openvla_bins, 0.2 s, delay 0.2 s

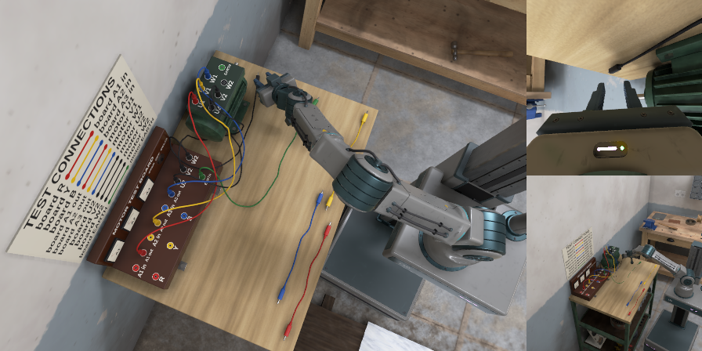R 0 -301 1249, -44 -51 74, -85 51 -15, 34. Base. Camera 1171, 2 -27 -96

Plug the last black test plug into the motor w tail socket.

122 125 134 130 128 129 79 128 128 128
